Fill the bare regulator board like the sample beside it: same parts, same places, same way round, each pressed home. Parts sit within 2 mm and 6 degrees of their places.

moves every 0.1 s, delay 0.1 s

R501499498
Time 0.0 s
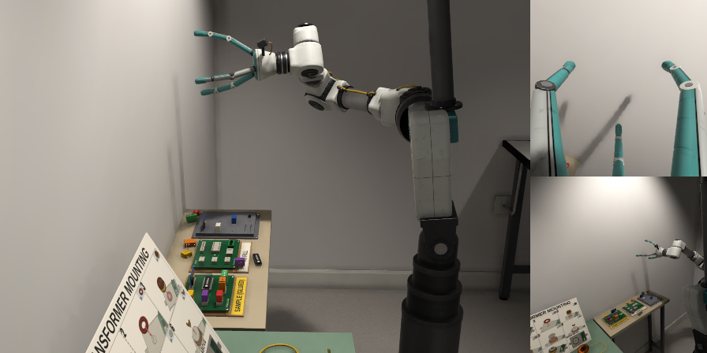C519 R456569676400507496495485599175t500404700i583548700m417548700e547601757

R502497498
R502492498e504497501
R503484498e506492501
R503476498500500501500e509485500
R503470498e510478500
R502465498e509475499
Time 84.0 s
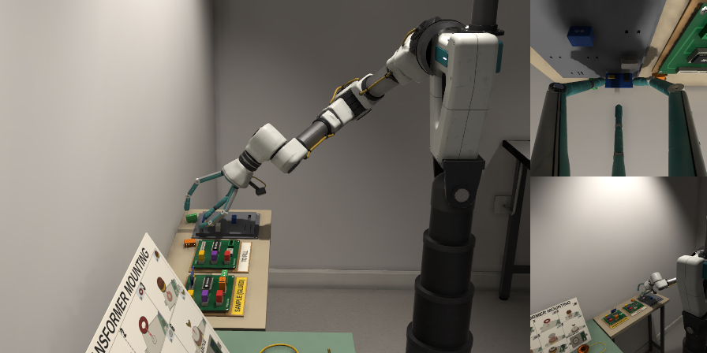C519 R454669661435576502460468414062t500465700i531519700m465521699e567600720

Rt500506499i493493499
Rt500507499i492491498
Rt500508498i491489497
Ri491488497
hold
hold
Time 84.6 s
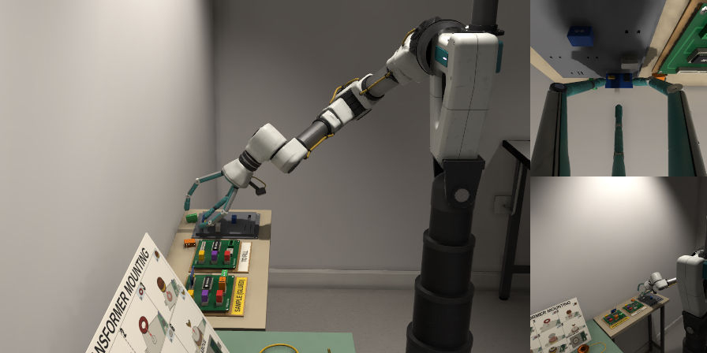C519 R454669661435576502460468414060t500466699i530518700m465521699e567600720

R501497499
R501495499
R501493499
R501492499
R501491499
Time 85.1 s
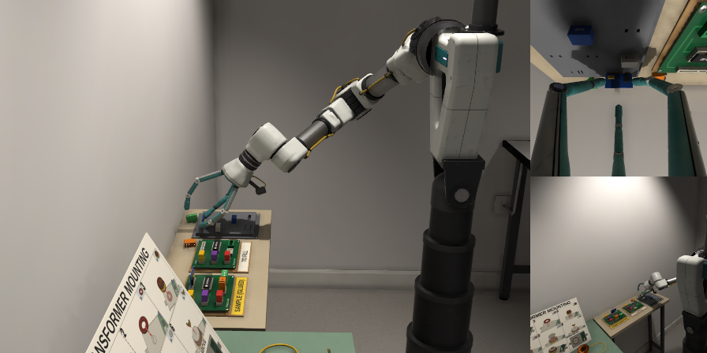C519 R454669661435576502460468414060t500466699i530518700m465521699e567600721

R501490499
R501488499
R501486497
R502482489
R503479478
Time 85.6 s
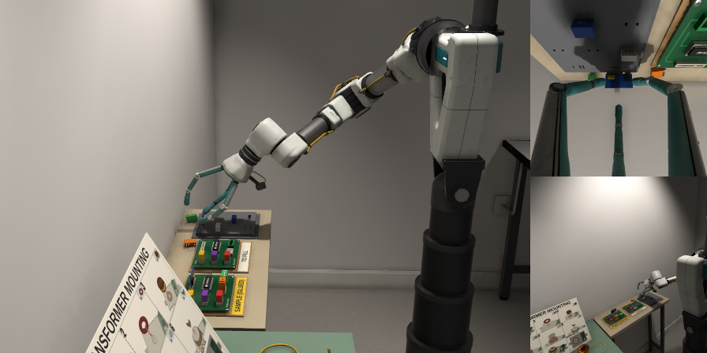C519 R454665661435576502460468414060t500466699i530518700m465521699e567599721

R504480460
R505485446500500499500e476512475
R506491435
R506496433
R506502437
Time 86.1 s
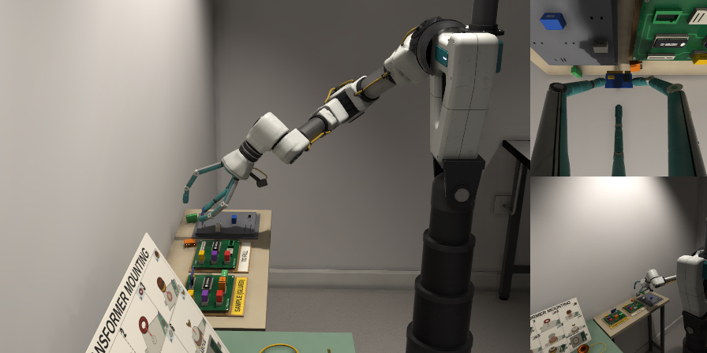C519 R455659647435576502460468414060t500466699i530518700m465521699e560602715

R506507447500500499500
R505511464
R504513479
hold
R501505497
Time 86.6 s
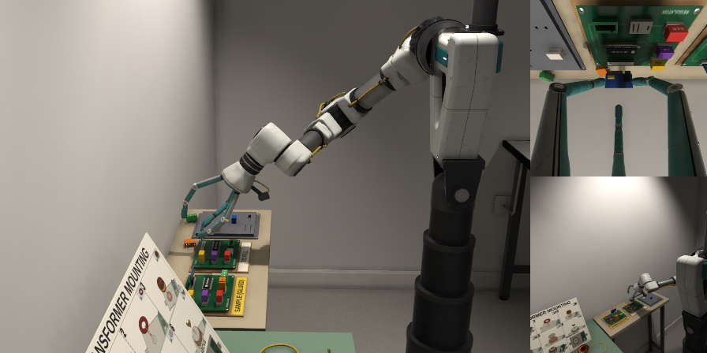C519 R457662628436577502459468414060t500466699i530518700m465521699e553609702

hold
hold
hold
R501499499
R501501500500500502500
R501504500500499503500
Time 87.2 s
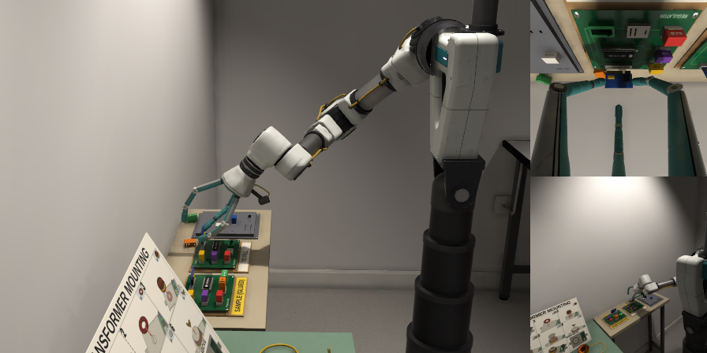C519 R457664627436577502459468414060t500466699i530518700m465521699e553610701

R502506500500499504500
R502506500500499504500
R502506499
R501505499
R501504499
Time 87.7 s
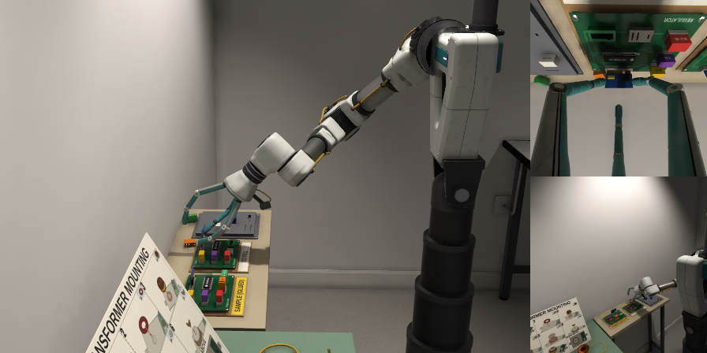C519 R457666627433574501462466414060t500466699i530518700m465521699e556611702

R501503499
hold
hold
hold
Rt500491500i507504500
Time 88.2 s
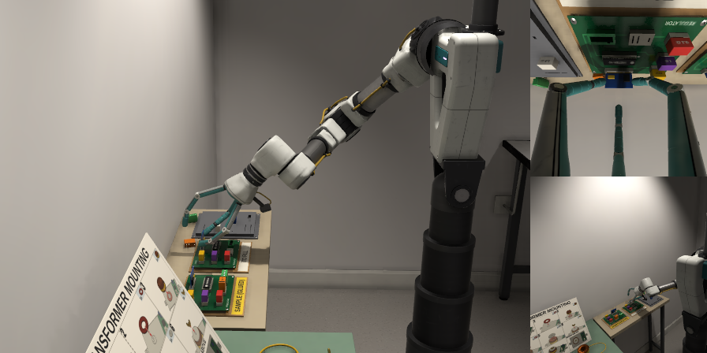C519 R457667627433574501462466414060t500466699i530518700m465521699e556612701

Rt500485500i513507500
Rt500482499i517510499
Rt500496500i506504500
Rt500505500i496498500
Rt500508500i493495500
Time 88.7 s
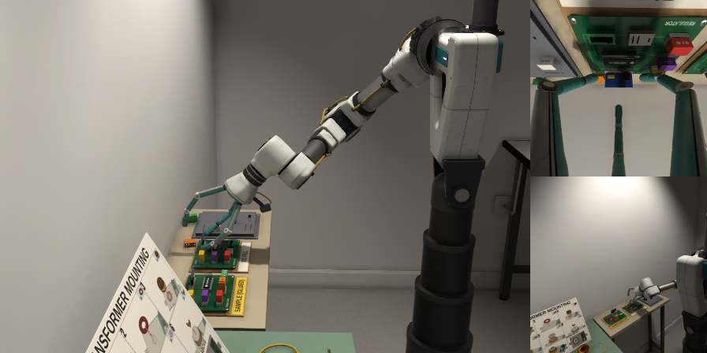C519 R457667627433574501462466414081t500451699i544526700m465521699e556612701

Rt500505500i495497500
Ri498498500
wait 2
R501493499
R501488499e496493505
R501482499500499499500
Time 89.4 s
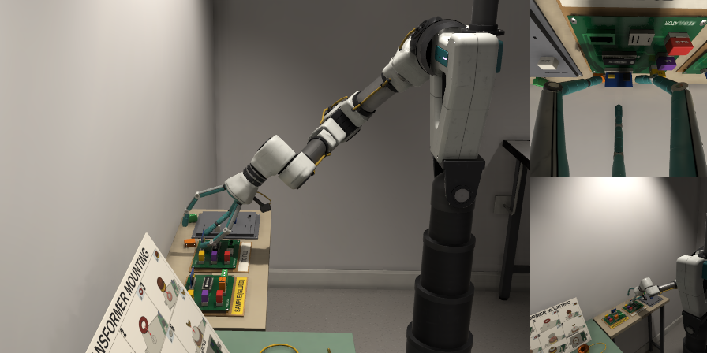C519 R457666627433574501462466414071t500458699i537521700m465521699e556612701

R501480498501498497500
R500484495503494491500
R499489490505489485500
R498495486507483478500
R498498484509480473500
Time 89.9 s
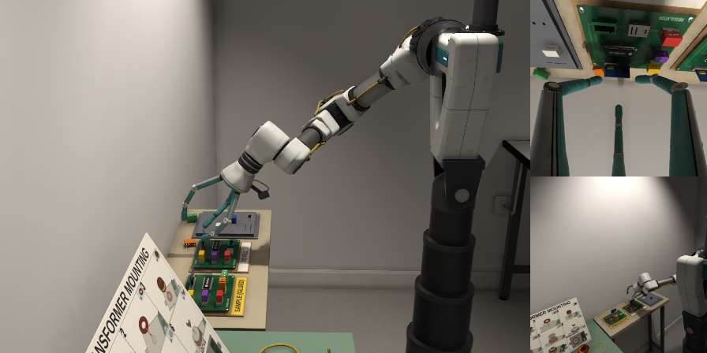C519 R457661626440580499465472410071t500458699i537521700m465521699e551607702

R499499482510478470500
R499499481510477469500
R499499482509480472500
R500499484507483477500
R501499487505487482500
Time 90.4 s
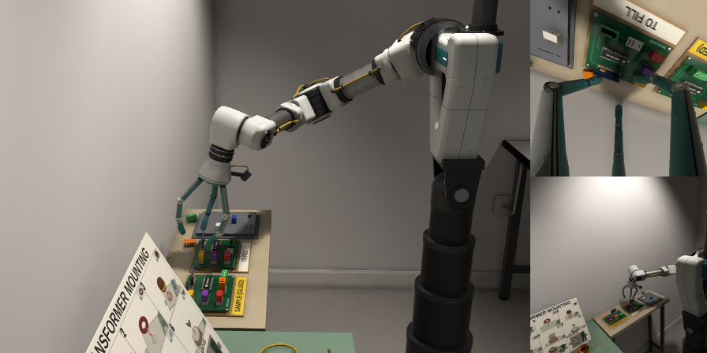C519 R458663619475597498486494401071t500458699i537521700m465521699e535596693

R501500490504489486500
R501503494503493491500
R501507496
R501509498
R501510499
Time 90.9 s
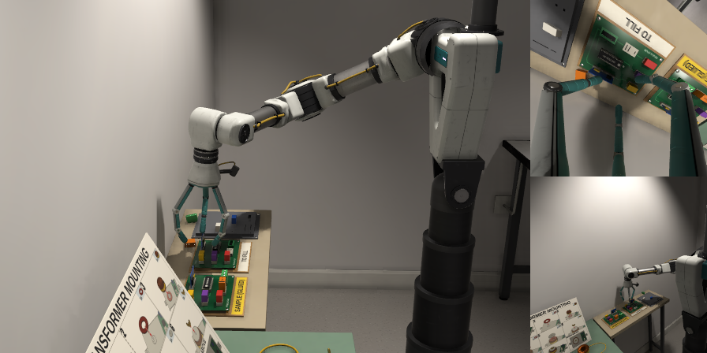C519 R459665616491600500497500400071t500458699i537521700m465521699e528592684

R501510500
R501511499t500499501
Rt500498502
Rt500497503
R501505500t500496504
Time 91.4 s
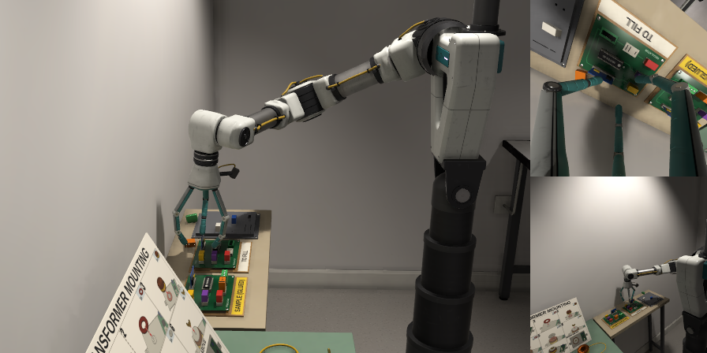C519 R459666616490600502497502400071t500458699i537521700m465521699e528592683

R501500501
R501495501t500496502
R501491501t500496500
R501491501t500496498
Rt500500497
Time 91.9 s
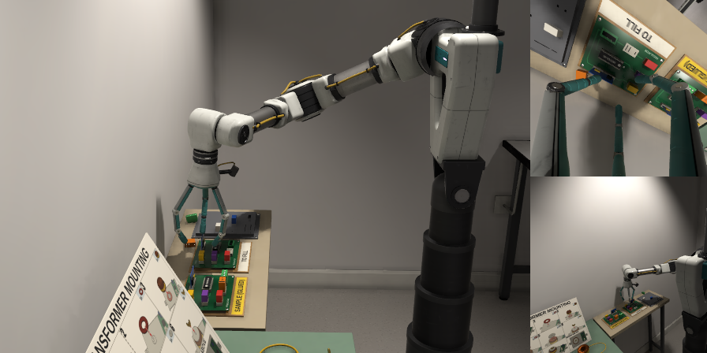C519 R459664617491600501497501400073t500454702i537521700m465521699e528592683

Rt500503498
hold
hold
hold
R501493499t500502500i497499500m502499500
R501488503500502502500t500508500i492496500m507496500
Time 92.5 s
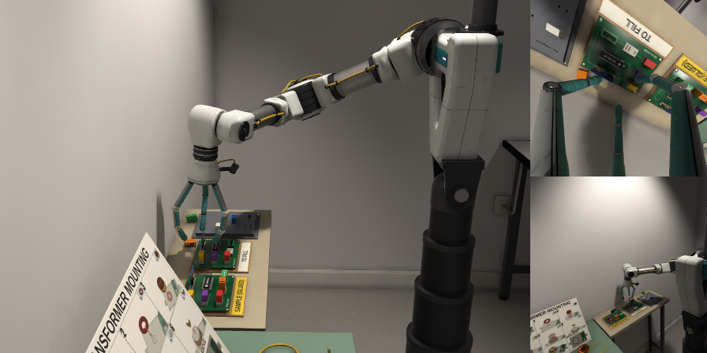C519 R459663617491600500497500400071t500457699i537521700m465521699e528591684

R498484516499505506500t500512500i489494500m510494500
R497485533498508510500t500511500i489494500m510494500
R494491550496510513500t500511500i489494500m510494500
R492496561496511514500t500511500i489494500m510494500e534499555
R491502566495511514500t500510500i495497500m504497500
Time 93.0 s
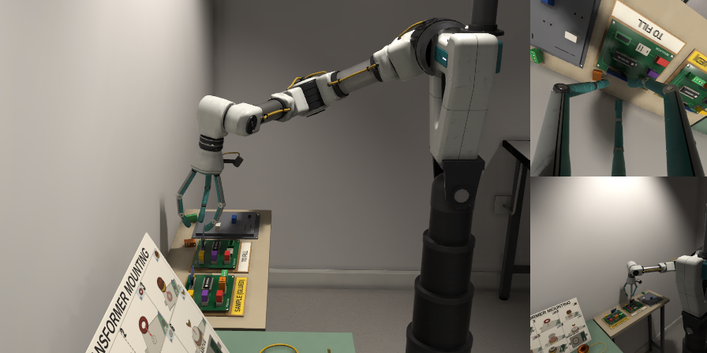C519 R457658627481598499489497401037t500474699i521512700m479512699e532591693

R490505568495510514500t500504500i496498500m503498500
R490507568495510513500t500502500i496497499m504498499
R490508569495510513500t500508497i486492495m514492495
R491510568495510513500t500503500i496498499m504498499
R491512567494510514500t500498501i505503502m496502502
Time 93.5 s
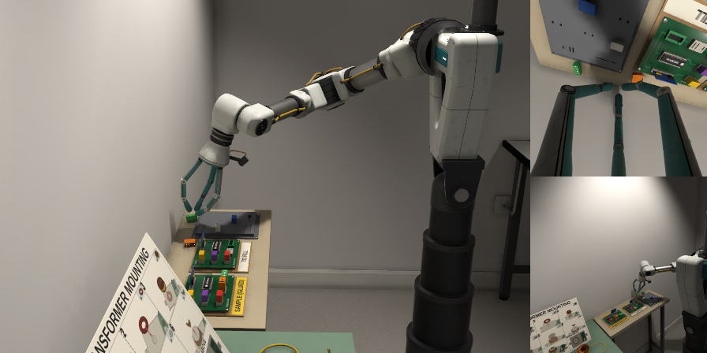C519 R452661654463593497476487404009t500486697i508505697m492505696e548591713

R492513561494509514500
R493513552494508513500
R496512537495507511500
R498511524496506508500
R499507511
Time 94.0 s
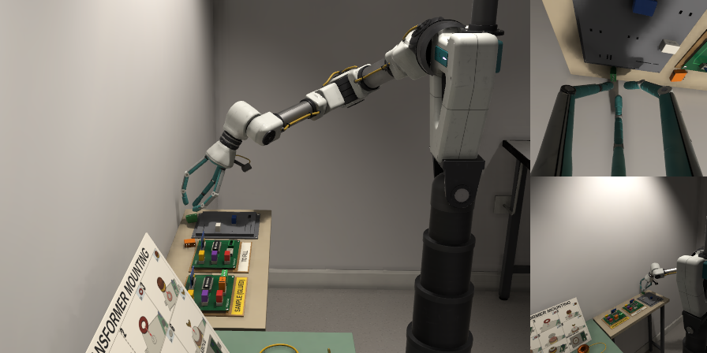C519 R448666675448585495468475408023t500482699i516509700m485509700e563591724

R500504505499502503500
hold
hold
hold
hold
R500503499
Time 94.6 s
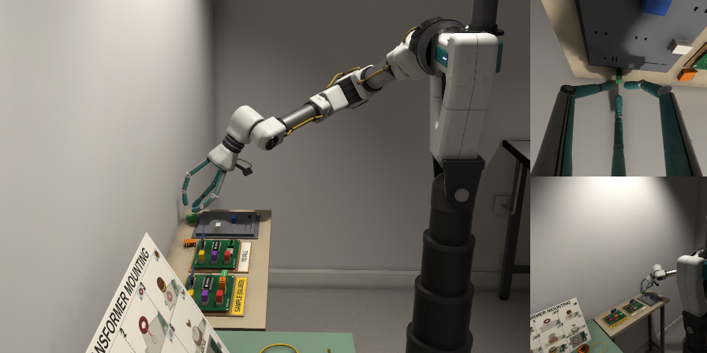C519 R447667678445583495467473410023t500482699i516509700m485509700e566592725

R499507498
R498513498
R497516498
R497516498
R498513498500500500500
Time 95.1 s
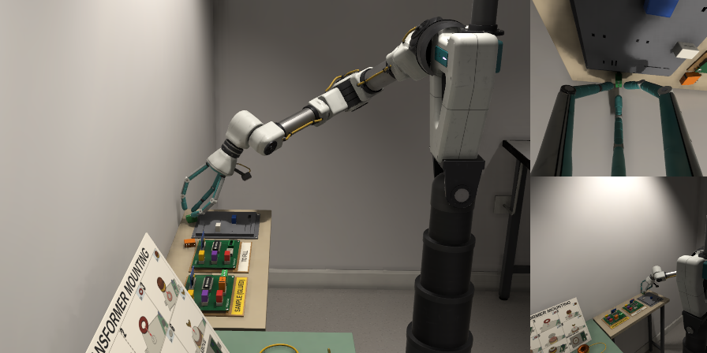C519 R446672677445583495467473410023t500482699i516509700m485509700e566594724

R499508498
hold
hold
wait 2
Rt500507500i496497500
hold
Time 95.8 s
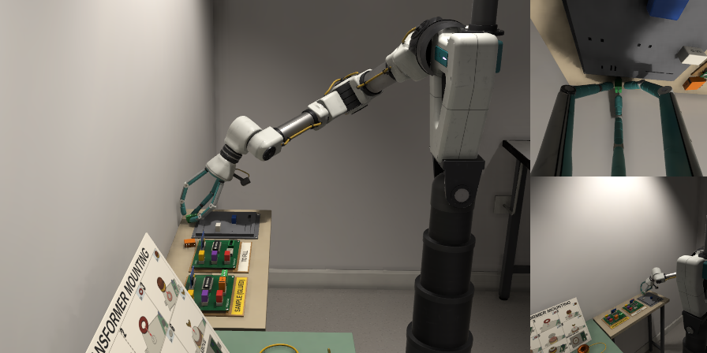C519 R446675677445583495467473410023t500482699i516509700m485509700e565596722

hold
Rt500503500i497499499
Rt500503500i496498499
Rt500504500i495496498
Rt500504500i494495498
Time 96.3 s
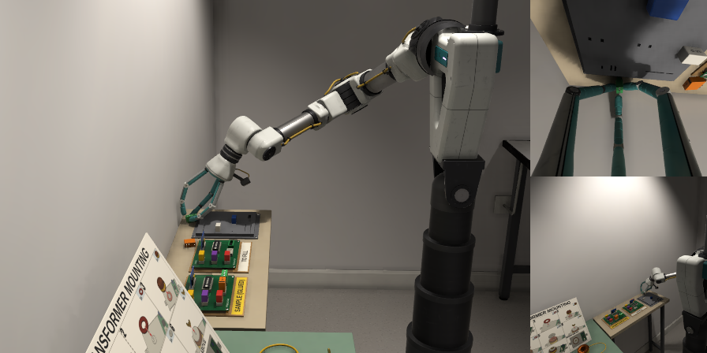C519 R446675677445583495467473410016t500489700i512508700m485509700e565596722

Rt500505499i494493497
Rt500504498i494492497
hold
hold
hold
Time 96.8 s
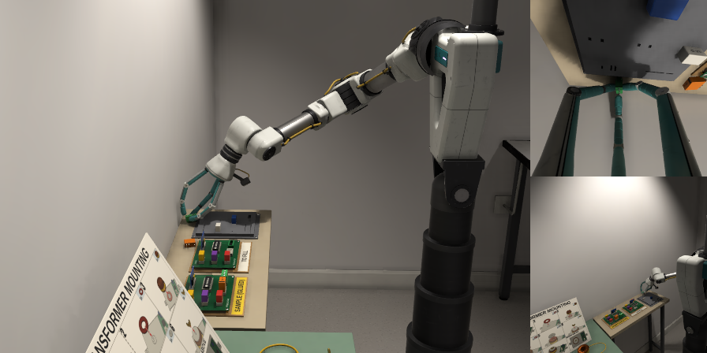C519 R446675677445583495467473410015t500489700i511507699m485509700e565596722

R501493499
R501488499500501500500e498492504
R502481496499506498500
R504478492499513495500
R510479482499524491500
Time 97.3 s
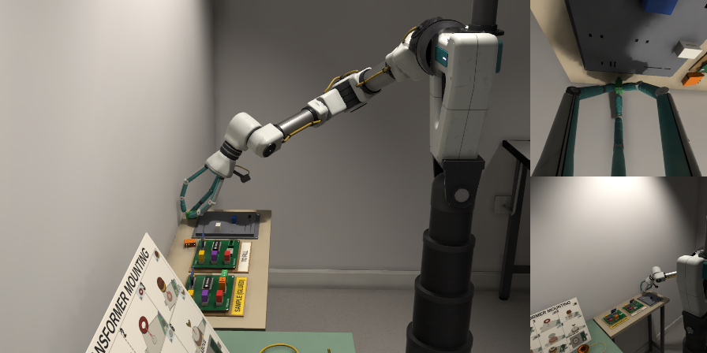C519 R446671677445584496464472411015t500488700i511507699m485509700e565594723

R515480471499532489500
R522484461500539489500
R526488455502542491500
R529491451504544493500
R531493448505545495500
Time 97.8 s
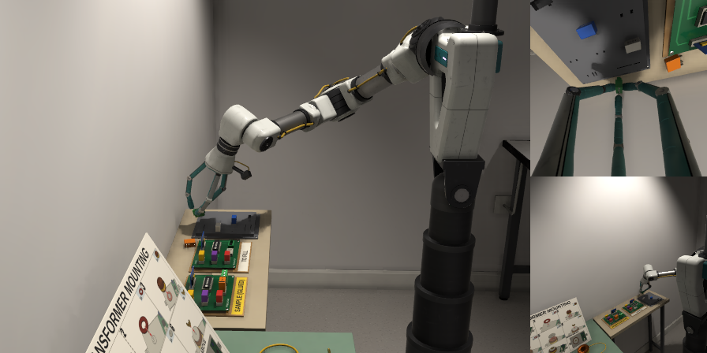C519 R453666666460590517426479437015t500488700i511507699m485509700e555599713

R532494446507545497500
R533496446508544500500e471526426
R531498449510541502500e473516432
R528499452510537503500e461486450
R526500456511536505500e448455462
